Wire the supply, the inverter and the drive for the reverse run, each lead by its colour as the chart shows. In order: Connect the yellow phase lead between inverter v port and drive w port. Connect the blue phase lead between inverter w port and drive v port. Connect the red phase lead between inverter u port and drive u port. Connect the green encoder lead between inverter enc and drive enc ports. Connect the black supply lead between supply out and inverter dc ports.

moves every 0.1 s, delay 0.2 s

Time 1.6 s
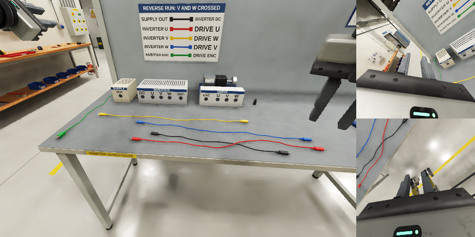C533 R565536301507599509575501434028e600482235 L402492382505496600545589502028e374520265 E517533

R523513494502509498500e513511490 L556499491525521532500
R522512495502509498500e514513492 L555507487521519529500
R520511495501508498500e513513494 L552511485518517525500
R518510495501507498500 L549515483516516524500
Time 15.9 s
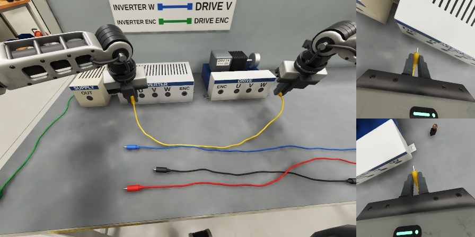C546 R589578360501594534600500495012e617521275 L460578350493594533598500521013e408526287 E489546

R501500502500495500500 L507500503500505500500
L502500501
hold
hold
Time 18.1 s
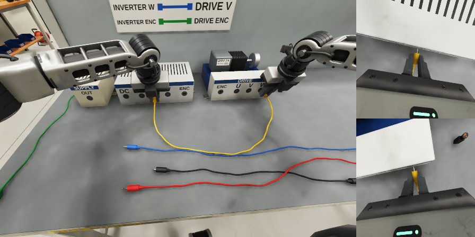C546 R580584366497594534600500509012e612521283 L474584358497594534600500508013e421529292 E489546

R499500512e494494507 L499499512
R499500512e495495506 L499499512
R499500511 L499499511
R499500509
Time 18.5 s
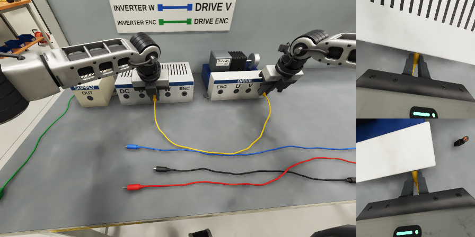C546 R580584369497594534600500509012e610519287 L474584361497594533600500508013e424530293 E489546

hold
hold
R499500506 L500499505
R499500502502500500500 L500499502
R500500500 L500499500
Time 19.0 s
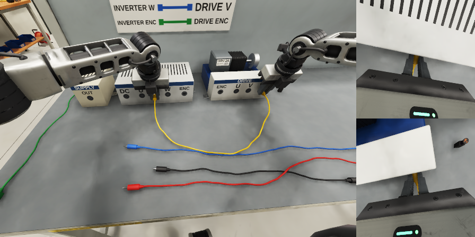C546 R580584369497594533600500509012e610520287 L474584361497594533600500508013e423530293 E489546

R500500498 L500499498501500500500
R500500498500500500500 L500499498500500500500
hold
hold
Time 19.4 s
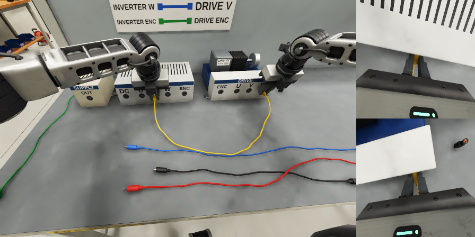C546 R580584368497594535600500508012e611520284 L474584360497594534600500508013e422529292 E489546

R500500499500500500515 L500499498500500500515
L500499499
hold
R500500501
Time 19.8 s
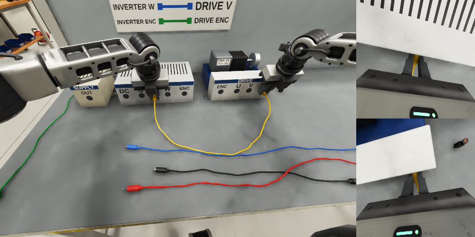C546 R580584368497594535600500508027e611520284 L474584359497594534600500508028e422529292 E489546

hold
hold
hold
R500496498500503500500 L500497499500498500500
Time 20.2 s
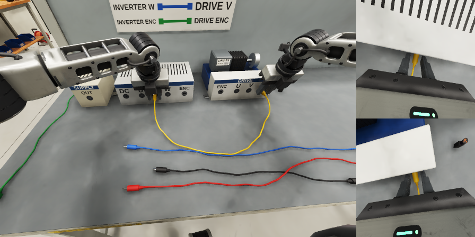C546 R580584368497594534600500508027e611520285 L474584360497594534600500508028e422529292 E489546

R501492495500507500500 L500493496500494500500
R504487491500512500500 L500489492500490500500
R507486487500517500500 L499487488500487500500
R512488484500519500500 L498488486500485500500
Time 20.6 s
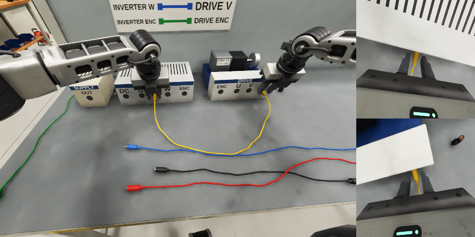C546 R580581366501594534600500498027e612519283 L474581358495594534599500516028e422528292 E489546

R516491482500519500500 L497491484500484500500
R521495479500518500500 L496494483500483500500
R525498477499518500500 L495496482499483500500
R527499476499519500500 L494498481499484500500
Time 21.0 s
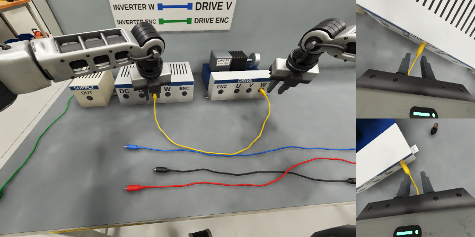C546 R587577358510594533596500471027e616520277 L473577351487594532592499539028e421525292 E489546

R528500477500519500500 L494499480500484500500
R528501476500519500500 L494500480500484500500
R528501476500519500500 L494500480500484500500
R527501476500519500500 L494501480499484500500
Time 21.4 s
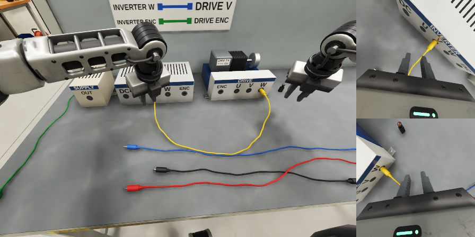C546 R599577348519594529584500445027e620524268 L470576343480594528580499560028e419524291 E489546

R527501476500518500500 L494502480499484500500
R528502476500518500500 L494503479500484500500
R528503476500519500500 L494503479500484500500
R528504475499519500500 L494504479500484500500e495496498
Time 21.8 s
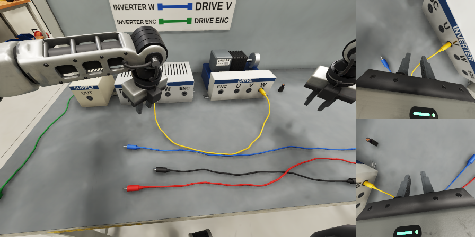C546 R611577338526594523565501424027e623529258 L468577334474594522563499577028e417525290 E489546

R528505474499519500500e502513481 L494505479499484500500e496489498
R528505474500519500500 L494505478499483500500e497488498
R527505474500518499500 L494505478500483500500e497490498
R528506474500518499500 L494506478500484500500e496495498
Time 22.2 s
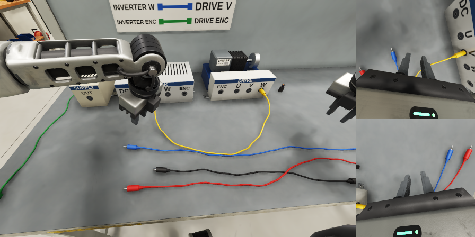C546 R623579327531594514541501409027e624534249 L465579325469594515543500590028e415522290 E489546

R528507474500519500500 L494506478499484500500
R528507474499519500500 L494507478499484500500e496498498
R526506476500518500500 L495507480500485500500e497493498
R521505480500514500500 L496505485500489500500e496496498
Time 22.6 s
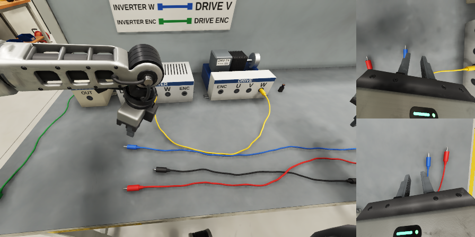C546 R635582316534594505515500401027e624538241 L462582315467594507520500598028e413520289 E489546

R514504486500509500500 L497503489500493500500e498499499
R507502493500505499500 L498503494499496500500
hold
hold
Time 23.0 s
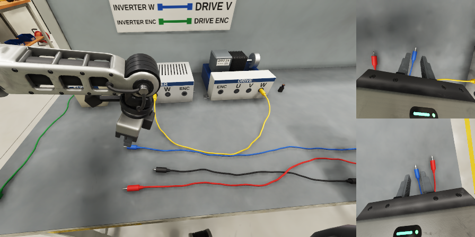C546 R642584309534594500499500400027e624540237 L461584310466594503507500600028e412519288 E489546

hold
hold
R500506500 L500505500
R501512500 L500512500
R502518500 L500518501
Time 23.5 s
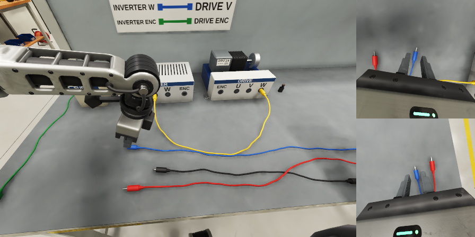C546 R642584309535594500499500400027e624540237 L461584310466594502507500600028e412520288 E489546

R501521500499500501500e500502500 L500520501501500500500
R501518500e499505500 L499517500
R500511500e500501499 L500512500
R500506500e500499499 L500507500
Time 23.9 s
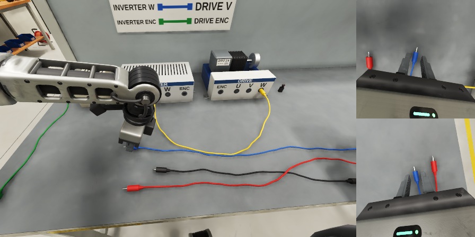C546 R642592309534594499499499400027e624541238 L461591310466594503507500600028e412523289 E489546

R500503500
R500502500 L500502500
hold
R500502500500500500473 L500502500500500500473
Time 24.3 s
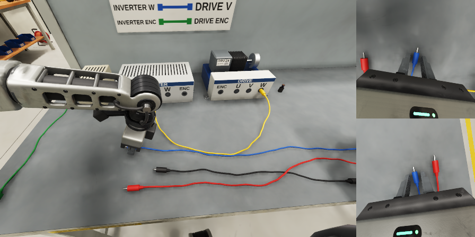C546 R642594309534594499499500400027e624541238 L461594310466594503507499600028e413525289 E489546

hold
hold
L499502502
hold
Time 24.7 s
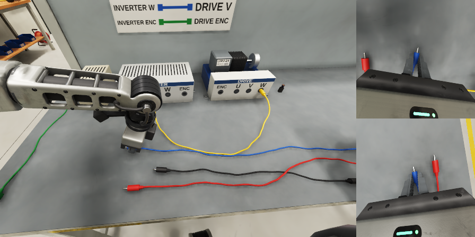C546 R642594309534594500499500400012e624541238 L461594310466594503507500600013e413525289 E489546

hold
R500493503500497500500 L499495502500502500500
R499482506500492500500 L499486502500505500500
R497469511500487500500 L500472502500509500500
R494463515500484500500 L501465503500513501500
R488470520500482500500e501496514 L503469510500515501500
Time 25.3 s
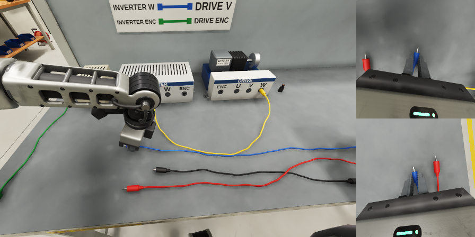C546 R642589311534594503507500400012e624540238 L461590310466594504513500599012e411521288 E489546

R481480525500482500500 L504478516500516500500
R475490528500481500500 L506487522500516500500
R472497529500481500500 L507494525500516500500
R470501529500481500500 L507498526500516500500
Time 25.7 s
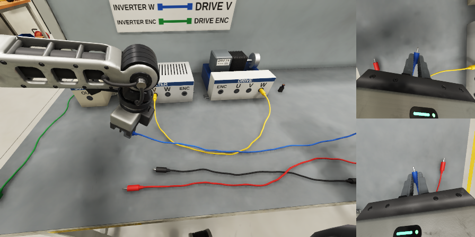C546 R636577320532594511533500406012e624536244 L462578315468594512534500594012e412515287 E489546

R470501529500482500500 L507500527501516500500
R470501526500482500500 L508501525500517500500
R471501525500481501500 L508501524500517500500
R470501523500481501500 L508501522500516500500
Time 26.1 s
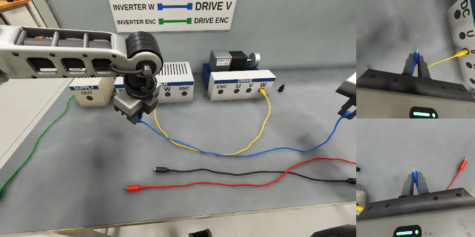C546 R623577333528594519558499418012e624531253 L465577327471594519556500583012e416516289 E489546

R470500521501481500500 L508501520501516500500
R471500520501481500500 L508501518501516500500
R471500519500481500500 L508500517500516499500
R471501518500482500500 L508500517500517499500
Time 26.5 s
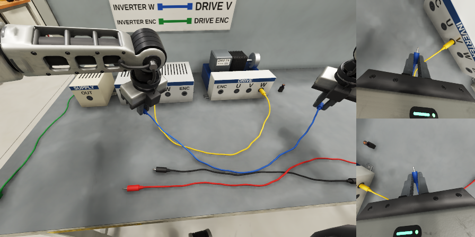C546 R610577342522594527579500438012e623528260 L469577336477594526574500567012e418516290 E489546

R471501517500482501500 L508500516500517500500
R471500517500481501500 L509501515500516500500
R471500517500481500500e492489517 L509501515500516500500
R471500516500481500500 L508500515501516500500
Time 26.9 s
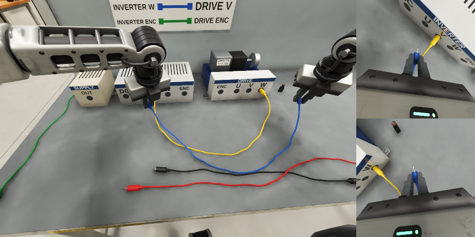C546 R597578350513594531592500462012e620524268 L472577343484594530589500546012e419518291 E489546

R472500515501482500500 L508500514501516500500
R472501514500482500500 L508501513500516500500
R473500514500482500500 L508501512500515500500
R478500511500486501500 L506500509500512500500
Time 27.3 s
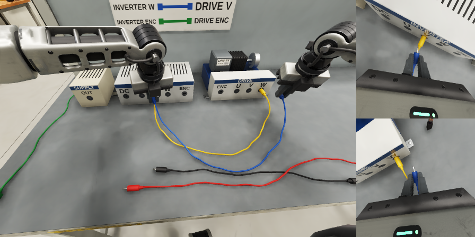C546 R585578357504594534599500489012e616520276 L476577349492594534597500524012e421519291 E489546

R485500507500490501500 L504500505500508500500
R492500503 L503500503
L501500501
R500500500501500500500
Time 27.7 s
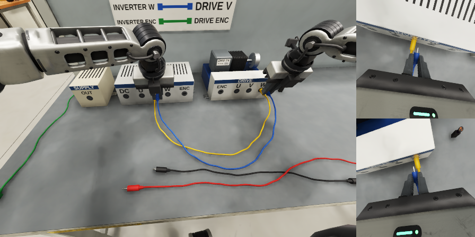C546 R577578361497594534600500508012e614519280 L478578353497594534600500508012e422520292 E489546

hold
R500500499500500500500
hold
R500500500
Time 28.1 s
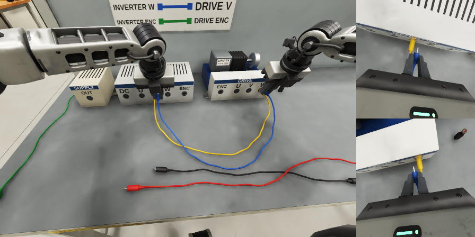C546 R576578361497594534600500508012e614519280 L478578353497594534600500508012e422520292 E489546

hold
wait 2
R493505501 L507505502
R486510503 L514510504
R482513504501500500500 L518513505501501500500
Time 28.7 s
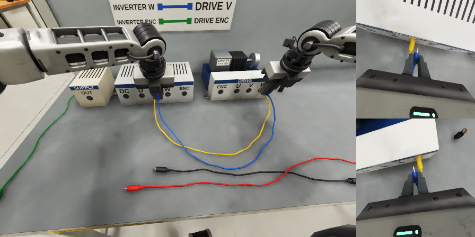C546 R575579361497594534600500508012e614519280 L479578353497594534600500509012e423520292 E489546

R482513503 L518513505
R487509502501500500500 L513509504
R493505502 L507505503
R497501503 L502502503
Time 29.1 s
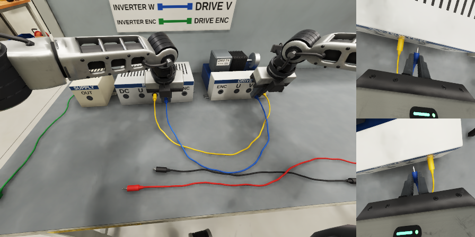C546 R568584362497594535600500508012e611519285 L486583355497594535600500508012e430523294 E489546

R499500505 L500500504
R500500505 L499500505
R500500505 L500500505
R500500505 L500500505
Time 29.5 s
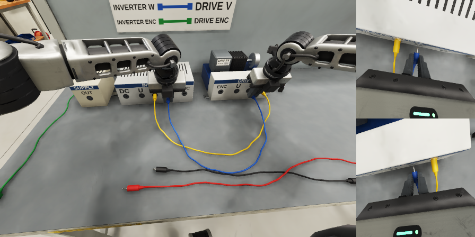C546 R568584364497593535600500508012e610519286 L487584357497594535600500508012e431524294 E489546

R499500506 L500499506
R499500508 L499499508
R499500511 L499499511
R499500512 L499499513
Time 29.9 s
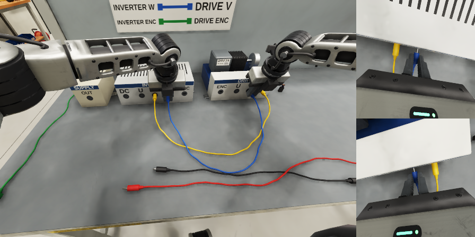C546 R567584366497594535600500508012e608519288 L486584359497594534600500508012e433525294 E489546

R499500513e494496506 L499499513
R499500513 L499499513
R499500511 L500499511
hold
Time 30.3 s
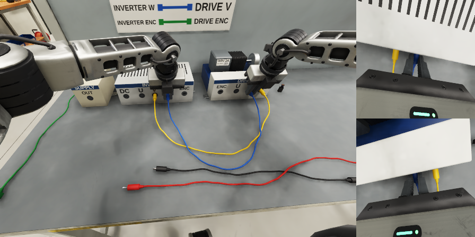C546 R567584369497594534600500508012e606518291 L486584362497594533600500508012e436525295 E489546

hold
R499500506 L500499506
R500500503 L500499503
R500500500 L500499500502500499500
